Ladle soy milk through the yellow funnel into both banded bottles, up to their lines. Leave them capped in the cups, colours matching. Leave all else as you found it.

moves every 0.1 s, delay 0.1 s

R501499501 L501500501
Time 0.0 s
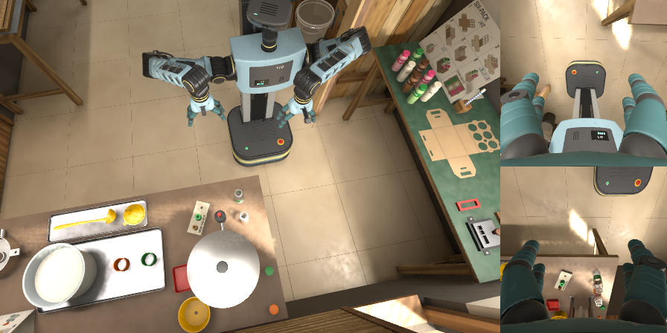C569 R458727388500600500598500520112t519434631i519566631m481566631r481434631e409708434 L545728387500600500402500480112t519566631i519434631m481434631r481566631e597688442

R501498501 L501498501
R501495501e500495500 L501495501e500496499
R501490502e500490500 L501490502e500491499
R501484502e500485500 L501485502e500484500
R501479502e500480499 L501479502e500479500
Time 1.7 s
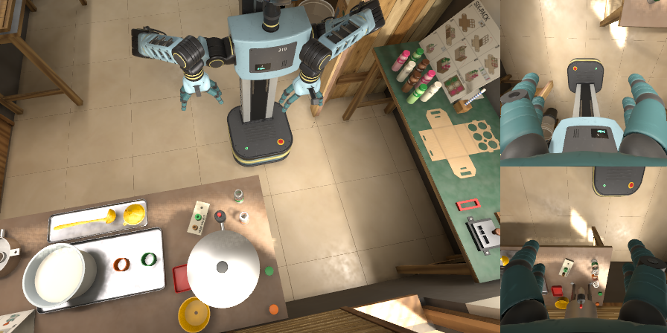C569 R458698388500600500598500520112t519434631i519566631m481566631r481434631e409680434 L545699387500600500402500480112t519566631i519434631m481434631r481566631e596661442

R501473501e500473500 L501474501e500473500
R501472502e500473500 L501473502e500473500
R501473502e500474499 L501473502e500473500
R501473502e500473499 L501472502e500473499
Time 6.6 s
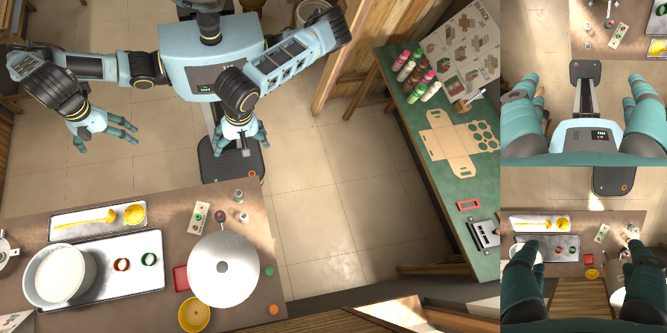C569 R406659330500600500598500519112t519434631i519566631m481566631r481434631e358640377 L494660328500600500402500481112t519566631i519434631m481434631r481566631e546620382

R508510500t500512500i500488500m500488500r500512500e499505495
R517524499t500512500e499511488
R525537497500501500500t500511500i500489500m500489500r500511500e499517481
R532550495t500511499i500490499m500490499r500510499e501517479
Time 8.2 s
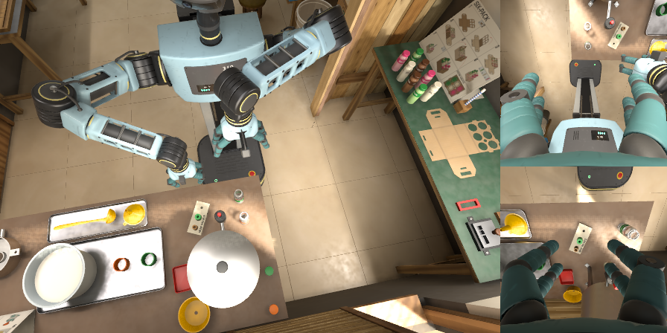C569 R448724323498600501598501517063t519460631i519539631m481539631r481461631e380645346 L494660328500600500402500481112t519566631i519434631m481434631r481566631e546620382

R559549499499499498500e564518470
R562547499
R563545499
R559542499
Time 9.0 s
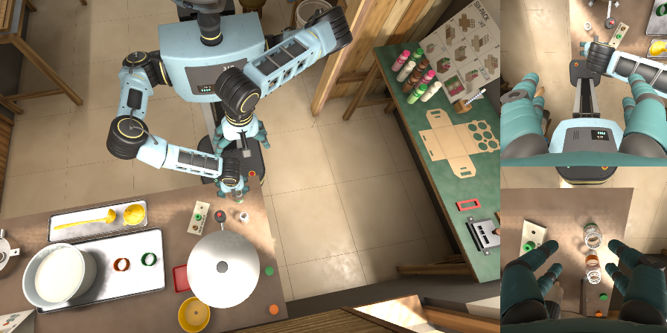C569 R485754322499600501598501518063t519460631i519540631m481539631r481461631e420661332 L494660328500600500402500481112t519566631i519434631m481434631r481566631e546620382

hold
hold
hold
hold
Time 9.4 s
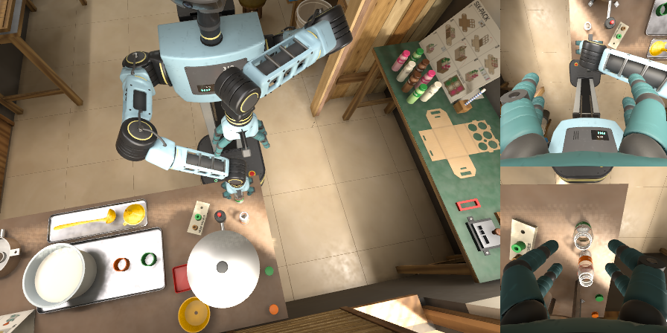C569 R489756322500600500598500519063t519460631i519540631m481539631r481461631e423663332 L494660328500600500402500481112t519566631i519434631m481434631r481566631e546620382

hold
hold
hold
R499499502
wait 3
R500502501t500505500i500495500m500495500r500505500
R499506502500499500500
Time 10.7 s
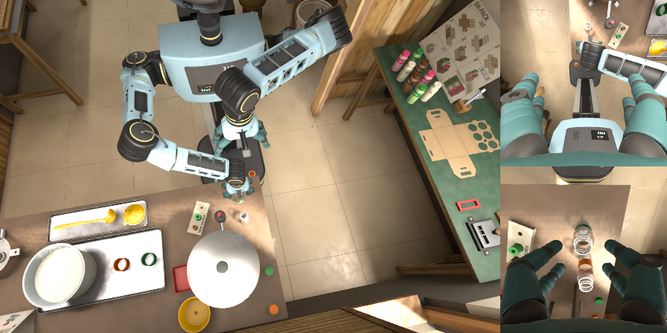C569 R488761323500600500598500519052t519466631i519534631m481534631r481466631e424665332 L494660328500600500402500481112t519566631i519434631m481434631r481566631e546620382

R499532503t500505500i500495500m500495500r500505500
R499528502t500505500i500495500m500495500r500505500
R500521502t500505500i500494500m500494500r500506500
R500513501t500505500i500494500m500494500r500506500
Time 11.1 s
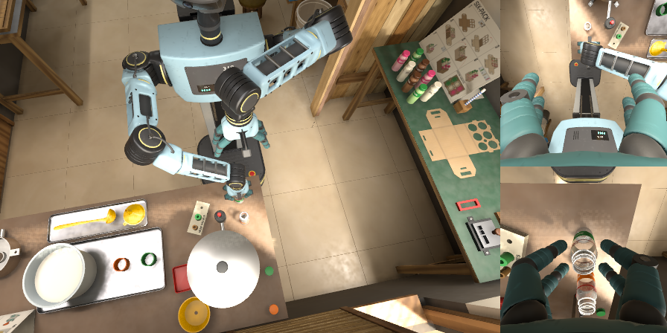C569 R488771324500600500598500519041t519472631i519529631m481529631r481471631e427671332 L494660328500600500402500481112t519566631i519434631m481434631r481566631e546620382

Rt500505500i500494500m500494500r500506500
R499502501500500500500t500505500i500494500m500494500r500506500
Rt500505500i500494500m500494500r500506500
Rt500505500i500494500m500494500r500506500
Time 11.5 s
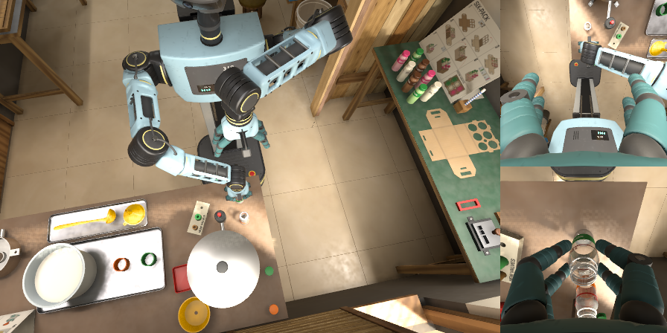C569 R488775324500600500598500519028t519478631i519522631m481522631r481478631e427674332 L494660328500600500402500481112t519566631i519434631m481434631r481566631e546620382

Rt500505500i500499500m500494500r500501500
Rt500502499i500496498m500496498r500505498
Rt500506497i500488495m500488495r500513495
Rt500510495i500480492m500482492r500520492
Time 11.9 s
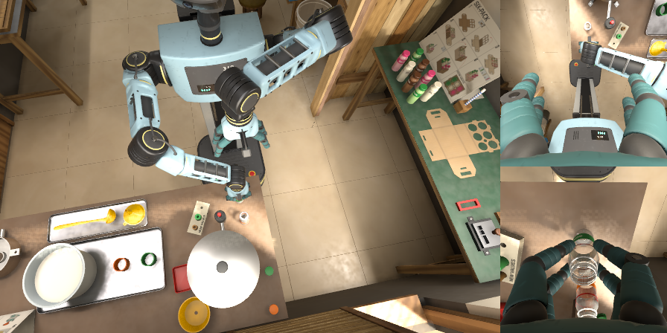C569 R488775324500600500598500519022t519482631i519520632m481519632r481480632e427674332 L494660328500600500402500481112t519566631i519434631m481434631r481566631e546620382

Rt500512495i500479491m500480491r500522491
R500499501t500511496i500480492m500481492
R500496501
R500491501r500521492
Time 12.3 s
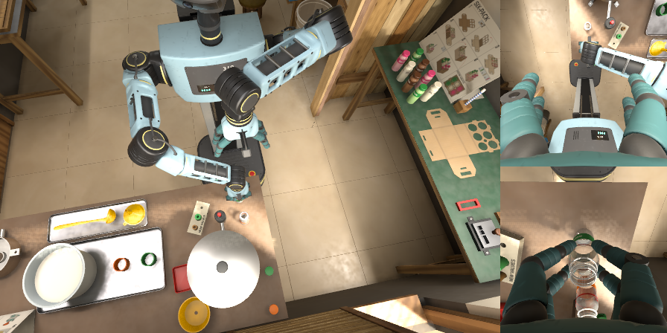C569 R488775324500600500598500519018t519484630i519518630m481517631r481481631e427674332 L494660328500600500402500481112t519566631i519434631m481434631r481566631e546620382

R499481500
R496470499500501500500
R487461497500503500500
R476456496500504500500
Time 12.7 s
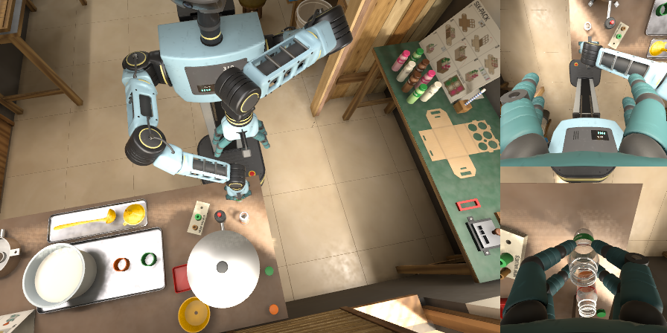C569 R488770324500600500598500519018t519484630i519517630m481517631r481482631e426670332 L494660328500600500402500481112t519566631i519434631m481434631r481566631e546620382

R460455496500505500500e458463503
R448455497500505500500e447463507
R439456499500505501500
R436456500
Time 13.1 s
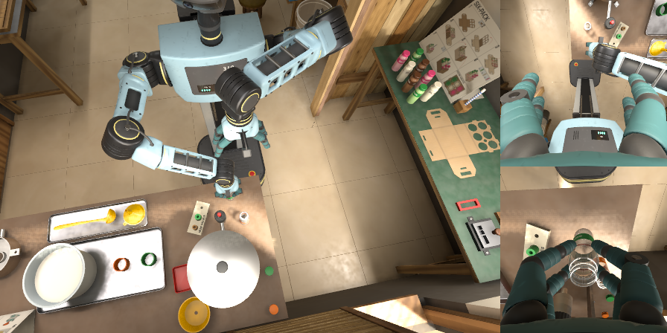C569 R477755322501600500599500514018t519484630i519517630m481517631r481482631e413658332 L494660328500600500402500481112t519566631i519434631m481434631r481566631e546620382

R436456496501501501500
R437457490501498501500
R442460484501496501500
R448465481501495501500e450504524
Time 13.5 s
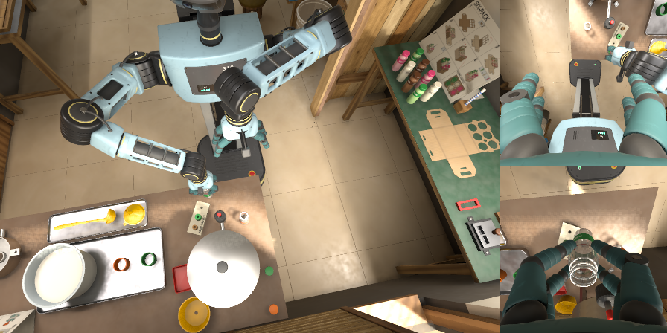C569 R456740320501600499599499512018t519484630i519517630m481517631r481482631e390650339 L494660328500600500402500481112t519566631i519434631m481434631r481566631e546620382

R461474484501495501500e464508518
R474483489
R486491495
hold
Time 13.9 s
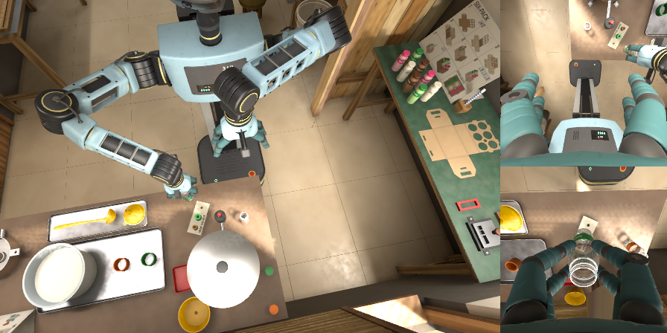C569 R441731314501600500598499517018t519484630i519517630m481517631r481482631e376651346 L493660328500600500402500481112t519566631i519434631m481434631r481566631e546620382

hold
hold
hold
L501505501500499500500t500494500i500506500m500506500r500494500
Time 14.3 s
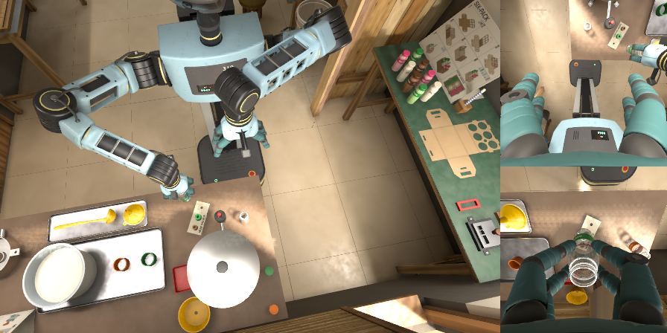C569 R439730314500600501598500518018t519484630i519517630m481517631r481482631e375651347 L494660328500600500402500481112t519566631i519434631m481434631r481566631e546620382

L502512500500497500500t500488500i500512500m500512500r500488500
L503528497500494500500t500488500i500512500m500512500r500488500
L505543494500490500500t500489500i500511500m500511500r500489500
L506557492500487500500t500489500i500511500m500511500r500489500e509510491
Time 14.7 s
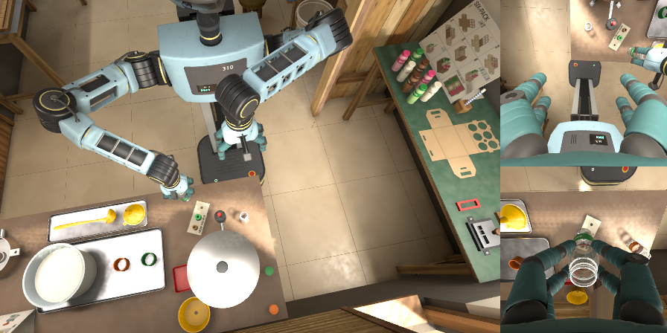C569 R439730314500600501598500518018t519484630i519517630m481517631r481482631e375651347 L494666327500600500403500477092t519554631i519445631m481445631r481555631e547621381

L507566490499484500500t500489500i500511500m500511500r500489500e507511489
L507570488499482500500t500496500i500510500m500510500r500489500e504513487
L508571486499480501500t500493500i500512500m500512500r500488500e501516483
L508570482499477501500t500496500i500503500m500503500r500497500e497518480
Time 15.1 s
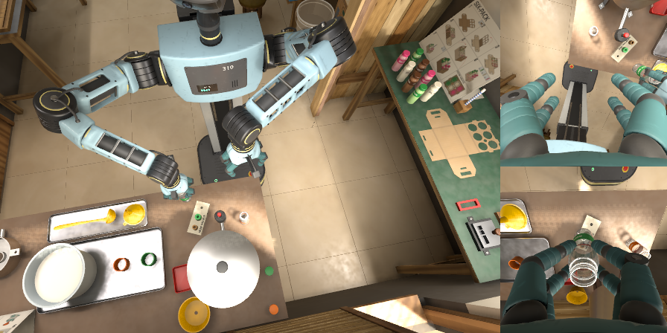C569 R439730314500600501598500518018t519484630i519517630m481517631r481482631e375651347 L496688323500600500409500459070t519544631i519457631m481457631r481543631e549625378

L509569479499475500500t500489499i500514499m500514499r500486499e493521477
L509569476499473500500t500500499i500499500m500499500r500501500e490525474
L508568474499473500500t500502500e492534471
Rt499510497i501481493m501481492r501521491 L504568475499474500500i500494500m500494500r500506500e494542469
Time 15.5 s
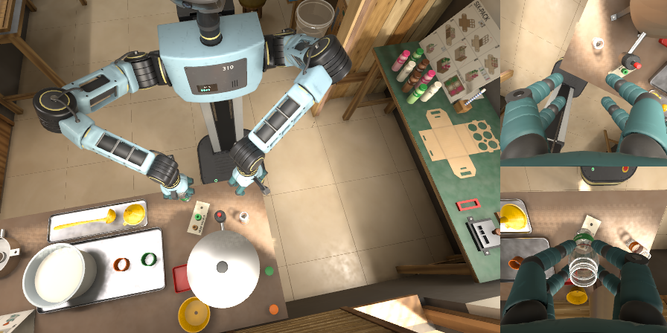C569 R439730314500600501598500518018t519484630i519517630m481517631r481482631e375651347 L499712315500600501424500435057t519537631i519465631m481465631r481535631e548632370

L499569476499475500500e493549469
L493569478499476500500e490554471
L489569480499477500500e483554474
L487565482498479500500e483555479
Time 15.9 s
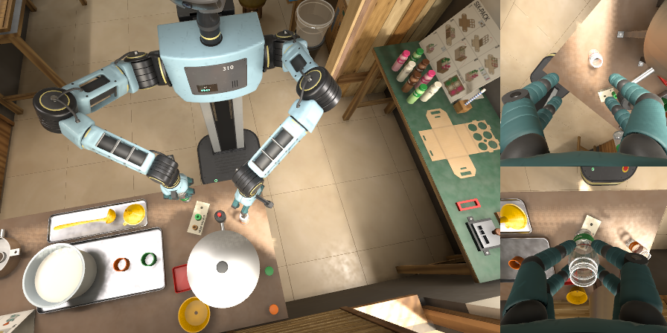C569 R440730314500600500598500518018t519483630i519517631m481517631r481482631e375651347 L498735307500600501446501416064t519540631i519460631m481460631r481540631e545647360

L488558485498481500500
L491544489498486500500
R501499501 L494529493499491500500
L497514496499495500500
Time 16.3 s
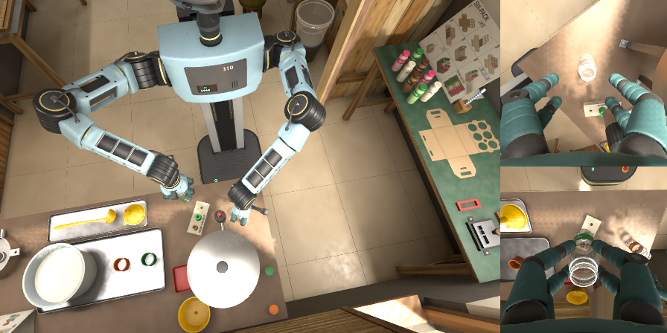C569 R439730314500600501598500518018t519483630i519518631m481517631r481482631e375651347 L494754301500600501464501407064t519540631i519460631m481460631r481540631e539663354

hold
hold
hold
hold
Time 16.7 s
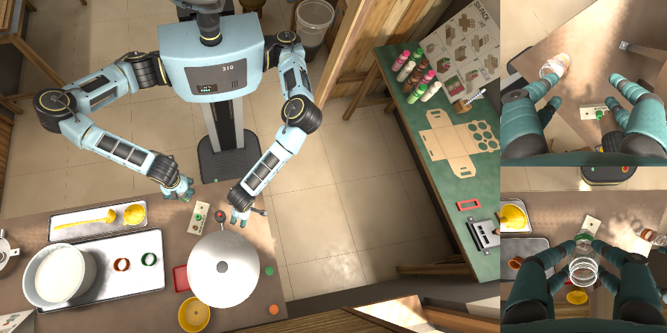C569 R439730314500600501598500518018t519483630i519518631m481517631r481482631e375651347 L494756301500600500467500406064t519540631i519460631m481460631r481540631e537666353

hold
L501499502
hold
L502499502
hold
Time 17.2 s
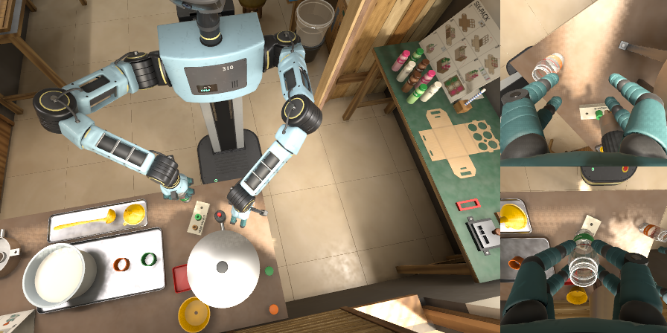C569 R439730314500600501598500518018t519483630i519518631m481517631r481482631e375651347 L494756301500600500467500406064t519540631i519460631m481460631r481540631e537666353

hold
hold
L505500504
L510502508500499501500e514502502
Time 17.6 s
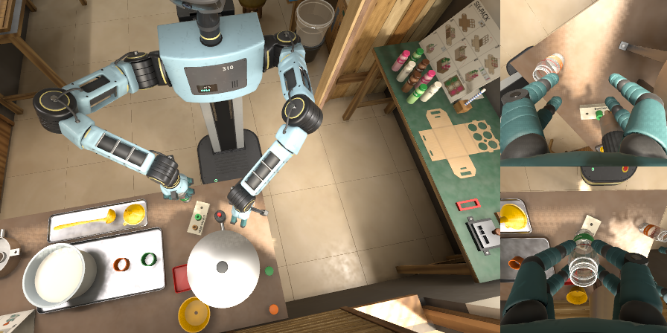C569 R439730314500600501598500518018t519483630i519518631m481517631r481482631e375651347 L494756301500600500467500406064t519540631i519460631m481460631r481540631e537666353

L519504518e526500504
L526505527e534494508
L522503536e531488509
L513499540e527487510
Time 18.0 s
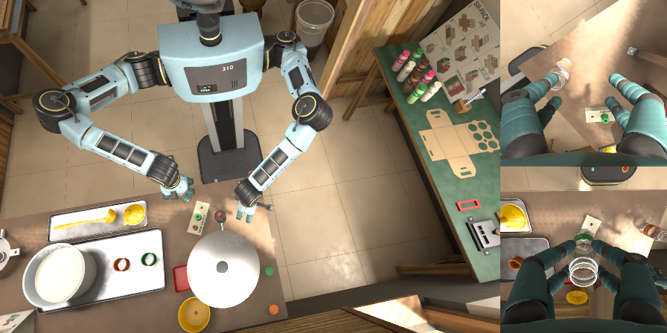C569 R439730314500600501598500518018t519483630i519518631m481517631r481482631e375651347 L500758306499600500468499405064t519540631i519460631m481460631r481540631e544665355

L503496535e519493507
L498494525e513498505
L497496514501501500500
L499498507
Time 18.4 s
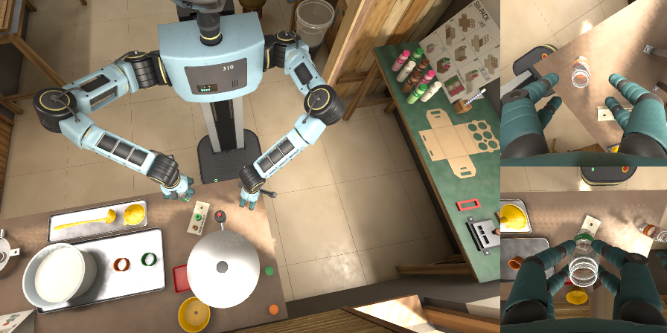C569 R439730314500600501598500518018t519483630i519518631m481517631r481482631e375651347 L501756317499600499468499405064t519540631i519460631m481460631r481540631e552661358

hold
L500499502500500500500
hold
hold
hold
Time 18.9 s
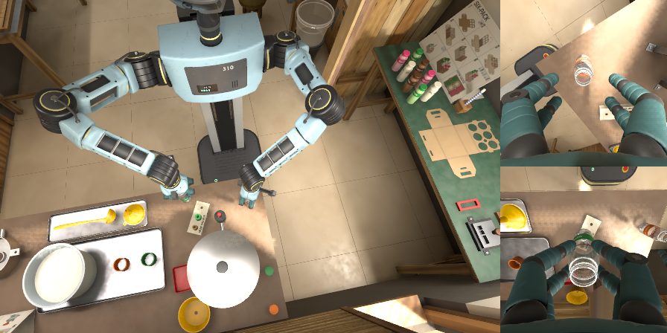C569 R440730314500600501598500518018t519483630i519518631m481517631r481482631e375651347 L501756318499600500467500405064t519540631i519460631m481460631r481540631e553661358

L501503500t500495500i500505500m500505500r500495500
L501507500
L501516501500500499500t500495500r500495500
L501523501t500495500i500505500m500505500r500495500
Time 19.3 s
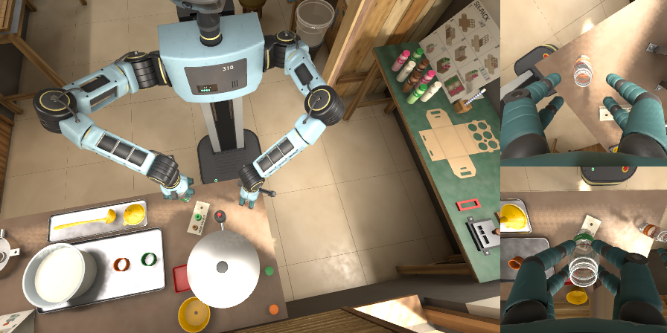C569 R440730314500600501598500518018t519483630i519518631m481517631r481482631e375651347 L501758318500600500467500405056t519536631i519464631m481464631r481536631e553662358

L501530501t500495500i500505500m500505500r500495500
L501533501t500495500i500505500m500505500r500495500e496525496
L501531501t500495500i500505500m500505500r500495500e499530497
L501528501t500495500i500505500m500505500r500495500
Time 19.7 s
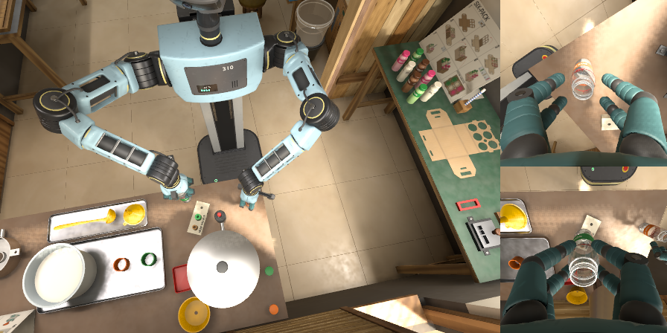C569 R439730314500600501598500518018t519483630i519518631m481517631r481482631e375651347 L501768318501600500467501405046t519530631i519469631m481469631r481531631e551667356

L501520502t500495500i500505500m500505500r500494500
L501513502t500495500i500506500m500506500r500494500
L500506501t500495500i500506500m500506500r500494500
L500503501t500495500i500506500m500506500r500494500
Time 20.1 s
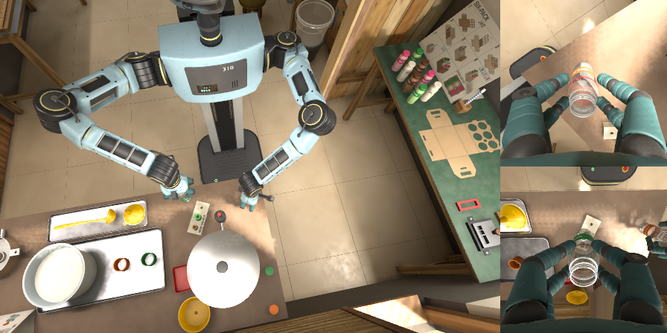C569 R440730314500600501598500518018t519483630i519518631m481517631r481482631e375651347 L501774318501600500467500405033t519524631i519475631m481475631r481525631e550674356

Lt500495500i500506500m500506500r500494500
Lt500495500i500506500m500506500r500494500
Lt500495500i500506500m500506500r500494500
Lt500498499i500504499m500504499r500496499
Lt500493498i500511496m500511496r500489496
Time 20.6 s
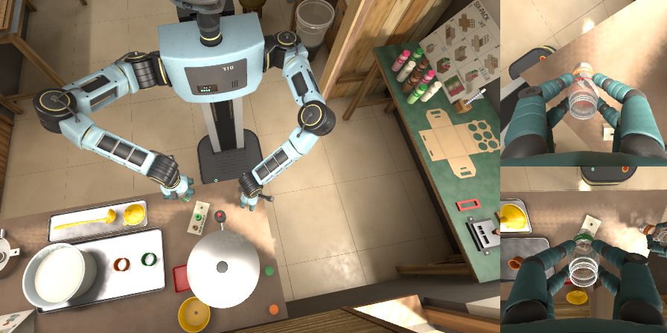C569 R439730314500600501598500518018t519483630i519518631m481517631r481482631e375651347 L501775318501600500467500405022t519519632i519480632m481480632r481519632e550675356

Lt500489495i500518492m500519492r500482492
Lt500487495i500520491m500520491r500479491
Lr500480491
Ri501481492m501481493r501521491 L501496502
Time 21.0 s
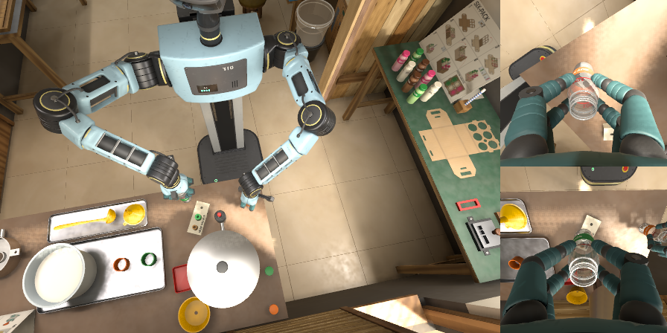C569 R440730314500600501598500518018t519483630i519518631m481517631r481482631e375651347 L501775318501600500467500405018t519517631i519482631m481482631r481517631e550675356

L501492502i500519492
L501483502
L501475503
L505468508
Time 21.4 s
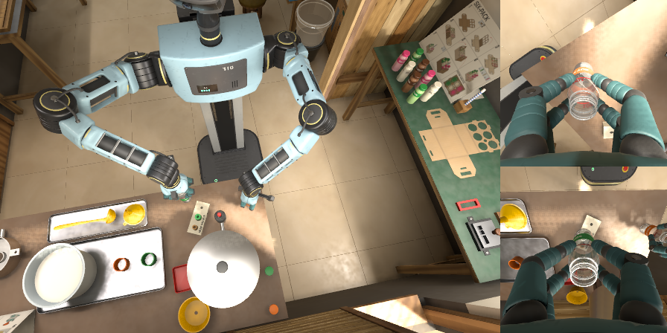C569 R439730314500600501598500518018t519483630i519518631m481517631r481482631e375651347 L501773318500600500467500405018t519517631i519482631m481482631r481517631e551673356

L509466516500501500500
L517468529
L523471542
L526475553
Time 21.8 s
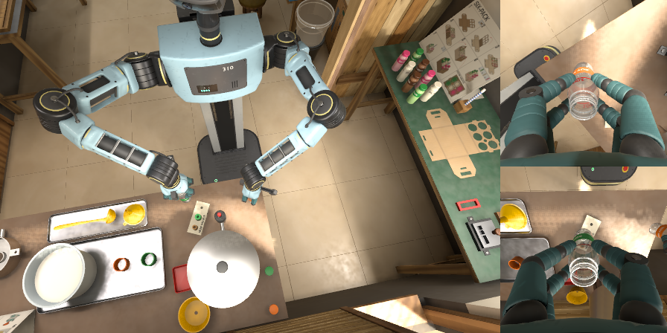C569 R439730314500600501598500518018t519483630i519518631m481517631r481482631e375651347 L504762322500600499467500406018t519517631i519482631m481482631r481517631e557665359

L525476558e541485529
L521477556
L517477550
L512481538501500500500
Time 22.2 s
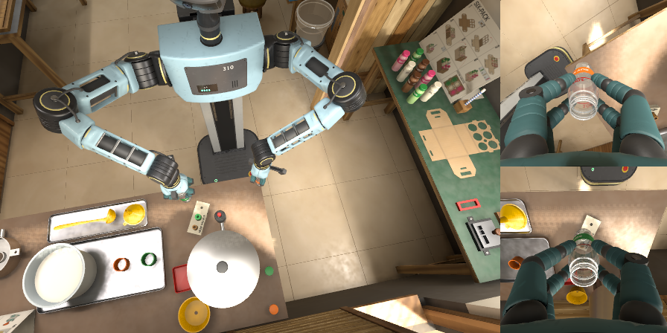C569 R440730314500600501598500518018t519483630i519518631m481517631r481482631e375651347 L512754340500600499467499406018t519517631i519482631m481482631r481517631e570658368

L507486525
L503492513
L501496506
hold
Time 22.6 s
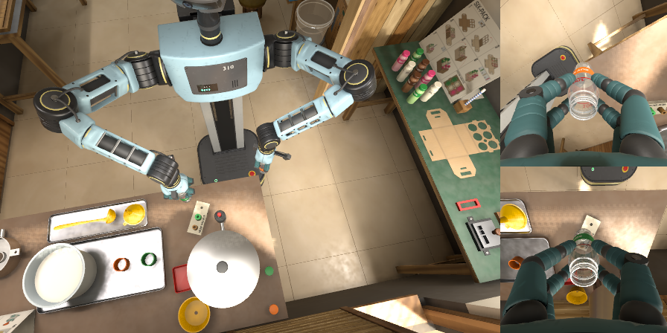C569 R440730314500600501598500518018t519483630i519518631m481517631r481482631e375651347 L515748350500600499467499406018t519517631i519482631m481482631r481517631e576655375

hold
hold
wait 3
L500501501
hold
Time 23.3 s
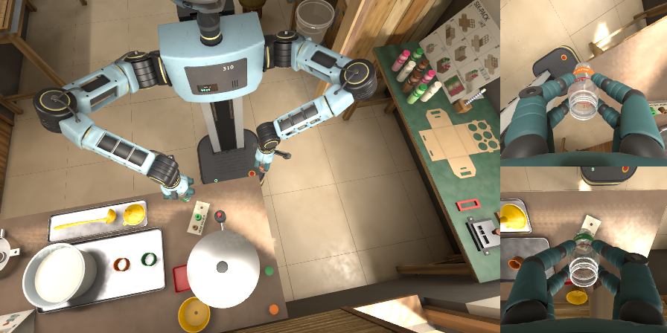C569 R440730314500600501598500518018t519483630i519518631m481517631r481482631e375651347 L515748350500600500467500406018t519517631i519482631m481482631r481517631e576655375

hold
hold
hold
B501496500
B503490500
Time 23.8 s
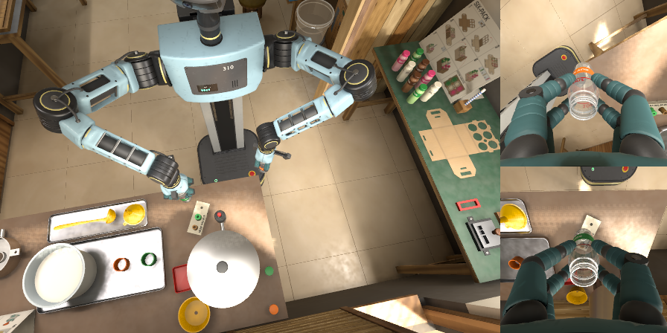C569 R440730314500600501598500518018t519483630i519518631m481517631r481482631e375651347 L515749350500600500467500406018t519517631i519482631m481482631r481517631e576656375

L498499501 B504482500
B506475500
B508468500
B510462500
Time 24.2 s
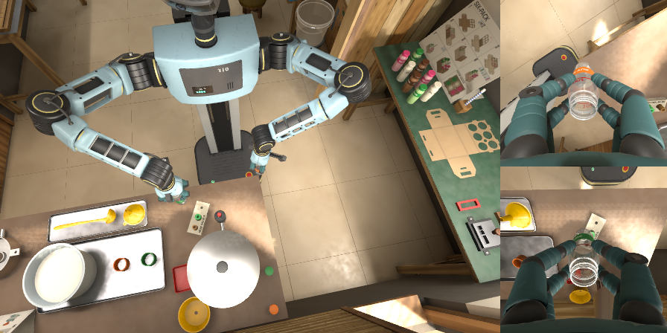C569 R434730311500600500598500518018t519483630i519518631m481517631r481482631e368651344 L509749347500600500467500406018t519517631i519482631m481482631r481517631e570655372

B511456500
B512451500
B513446500
B515442500
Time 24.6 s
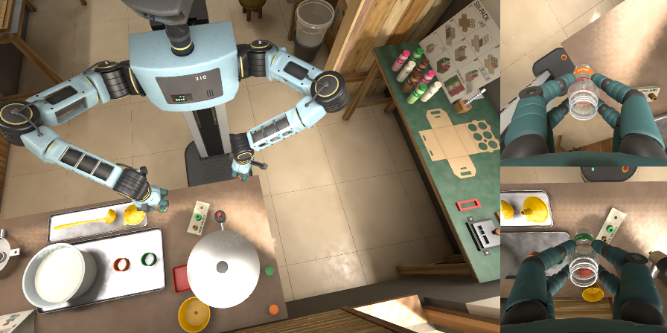C569 R416730303500600501598500518018t519483630i519518631m481517631r481482631e351651336 L491749339500600500467500406018t519517631i519482631m481482631r481517631e552655363

B516439500
B516437500
B516435500
B516433500
